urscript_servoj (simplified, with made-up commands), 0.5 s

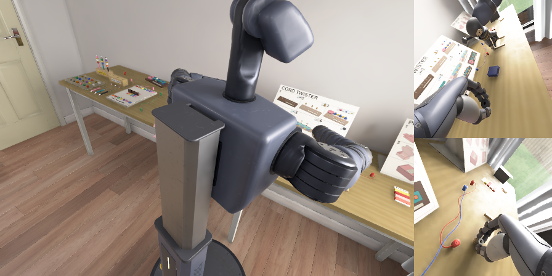R joints 70 9 -94 45 47 -89 120, 663 -186 20, 0 0 -100, 24 -97 0, 11, tips 15 33 124, 24 58 126, 7 59 125, -10 40 65, -21 39 59. L joints 69 57 -82 110 70 -48 10, 520 170 133, 1 0 -100, -70 71 -1, 19, tips 15 -30 125, 24 -63 125, 6 -64 126, -9 -41 62, -21 -39 57. Torso joints 727. Base. Camera -338 -271 723, 59 55 -59, 72 -69 8
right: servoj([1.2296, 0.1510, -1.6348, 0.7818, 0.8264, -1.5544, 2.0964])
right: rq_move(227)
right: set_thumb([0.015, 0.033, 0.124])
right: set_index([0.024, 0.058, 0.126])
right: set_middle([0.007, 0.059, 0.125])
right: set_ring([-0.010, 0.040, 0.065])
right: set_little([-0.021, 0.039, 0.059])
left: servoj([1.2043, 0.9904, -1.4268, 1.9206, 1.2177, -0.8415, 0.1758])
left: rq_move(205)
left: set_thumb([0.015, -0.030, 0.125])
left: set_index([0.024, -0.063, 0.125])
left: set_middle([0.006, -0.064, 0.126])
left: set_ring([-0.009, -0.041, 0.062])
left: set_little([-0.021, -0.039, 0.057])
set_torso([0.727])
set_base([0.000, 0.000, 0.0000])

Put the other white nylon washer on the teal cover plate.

right: servoj([1.2695, 0.2353, -1.6250, 0.9653, 0.8218, -1.6121, 2.0899])
right: rq_move(238)
right: set_thumb([0.015, 0.035, 0.124])
right: set_index([0.023, 0.056, 0.125])
right: set_middle([0.006, 0.058, 0.125])
right: set_ring([-0.010, 0.041, 0.063])
right: set_little([-0.021, 0.040, 0.057])
left: servoj([1.2044, 0.9905, -1.4268, 1.9217, 1.2168, -0.8419, 0.1770])
left: rq_move(245)
left: set_thumb([0.015, -0.033, 0.124])
left: set_index([0.023, -0.062, 0.124])
left: set_middle([0.006, -0.062, 0.125])
left: set_ring([-0.010, -0.041, 0.062])
left: set_little([-0.021, -0.039, 0.056])
set_base([0.000, 0.000, 0.0003])
